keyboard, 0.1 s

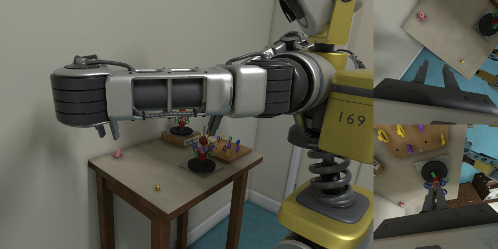R 105 325 907, -29 91 -31, 74 0 -67, 7. L -215 280 726, 10 94 33, 95 0 -30, 36. Base. Camera 454, 2 31 95, 100 -5 0

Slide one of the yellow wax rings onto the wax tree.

R> a1 f1 s1
